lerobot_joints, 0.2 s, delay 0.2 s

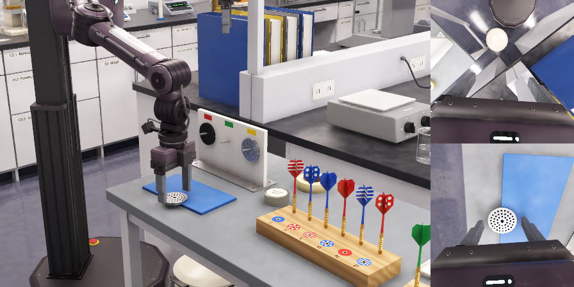R joints 50 67 -62 37 -72 -1 90, 399 -660 30, -1 0 -100, 55 84 -1, 78. L joints 138 -11 -132 82 -42 53 -172, 492 -73 331, 0 0 -100, 0 100 0, 110. Torso joints 837. Camera 609 -2006 640, -8 94 -34, 100 8 -1
{"right_j1.pos": 49.5, "right_j2.pos": 66.6, "right_j3.pos": -62.5, "right_j4.pos": 37.3, "right_j5.pos": -71.8, "right_j6.pos": -1.3, "right_j7.pos": 89.9, "right_grip.pos": 71, "left_j1.pos": 138.3, "left_j2.pos": -10.8, "left_j3.pos": -132.1, "left_j4.pos": 82.1, "left_j5.pos": -42.0, "left_j6.pos": 53.3, "left_j7.pos": -171.8, "left_grip.pos": 100, "t1.pos": 836.7}

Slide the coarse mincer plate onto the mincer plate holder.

{"right_j1.pos": 49.3, "right_j2.pos": 65.4, "right_j3.pos": -62.7, "right_j4.pos": 35.4, "right_j5.pos": -70.9, "right_j6.pos": -1.0, "right_j7.pos": 89.0, "right_grip.pos": 71, "left_j1.pos": 138.4, "left_j2.pos": -10.8, "left_j3.pos": -132.1, "left_j4.pos": 82.1, "left_j5.pos": -42.0, "left_j6.pos": 53.3, "left_j7.pos": -171.8, "left_grip.pos": 100, "t1.pos": 836.7}
